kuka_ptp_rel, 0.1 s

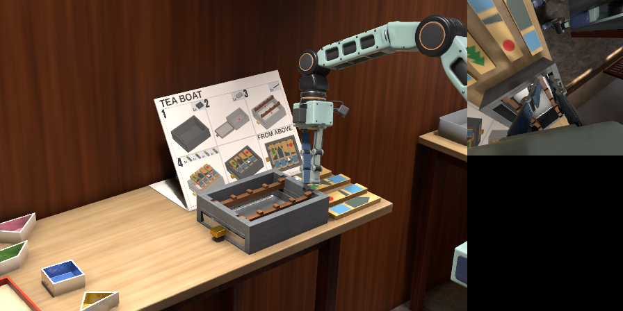R joints 10 49 20 70 6 80 -73, 556 100 115, -31 32 -89, -91 17 38, 23. Torso joints 407. Base. Camera -618 1421 943, 68 -61 -40, -67 -75 1

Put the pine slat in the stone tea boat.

PTP_REL {A1 1.51, A2 0.17, A3 0.31, A4 -0.01, A5 0.96, A6 -0.42, A7 8.02}
SET_torso({t1 -0.9})
